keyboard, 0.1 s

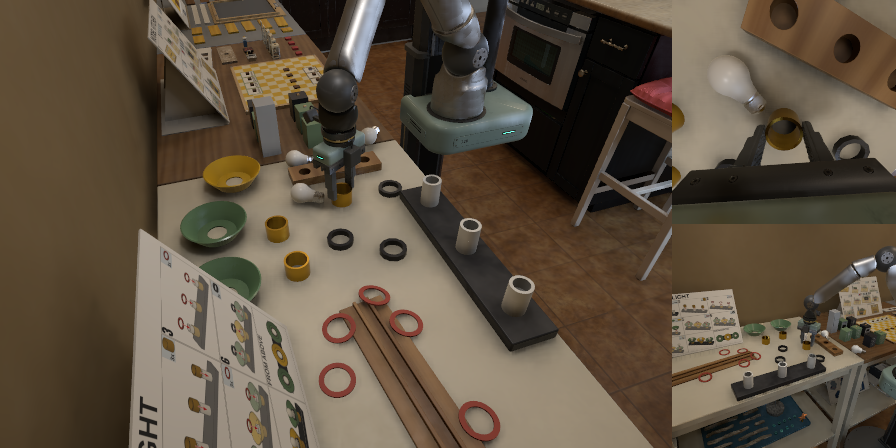R -9 567 778, 1 100 0, 67 -1 74, 46. Base. Camera 1424, -2 65 76, 100 3 0

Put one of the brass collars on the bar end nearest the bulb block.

> d7 r16 s1 q1 x10
